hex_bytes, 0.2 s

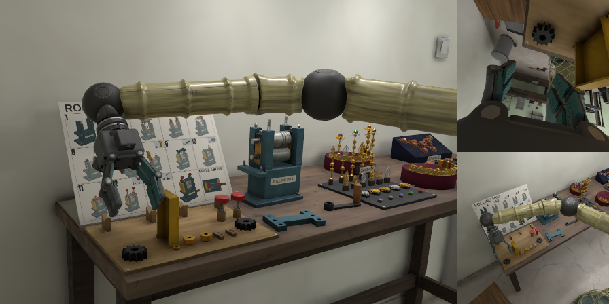R -161 285 834, 40 70 -59, 83 -1 55, 72. Base. Camera 400, 1 22 98, 100 -4 0

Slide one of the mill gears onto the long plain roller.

8E87F18EA8008008005B4800800800
